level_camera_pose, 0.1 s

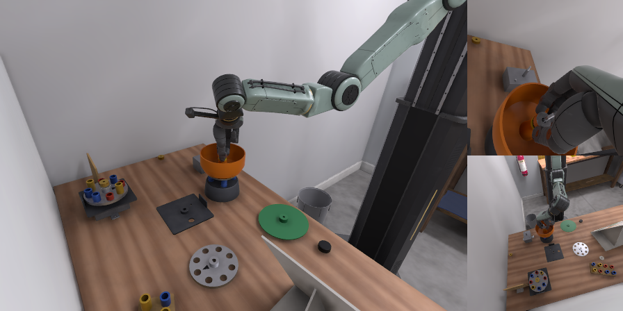R -22 386 713, 0 100 0, 4 0 100, 19, tips 20 37 148, 31 76 150, 7 75 149, -13 52 67. Base. Camera 1401, 2 48 88, 100 -3 0
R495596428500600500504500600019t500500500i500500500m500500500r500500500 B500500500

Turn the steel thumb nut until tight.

R495596428500600500503500600007t499500500i500500499m500501500
